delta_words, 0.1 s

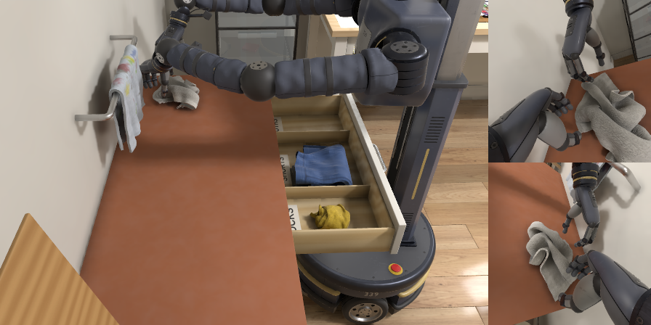R -231 745 1419, 1 100 0, -51 0 -86, 42, tips 15 18 124, 21 75 126, 4 76 126, -13 76 122, -27 78 109. L -268 745 1281, -8 99 11, 60 13 -79, 45, tips 15 -17 124, 21 -77 125, 4 -77 125, -12 -77 122, -28 -79 109. Base. Camera 1550, 0 63 77, 100 0 0

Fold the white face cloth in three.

R left 1 down 2 near 3 ccw 1 open 1t500499501i500500500m500500500r500500500l500500500 L left 2 down 2 tipaway 0 open 1t500500500i501500500m500500500r500500500l500500500 B500500500
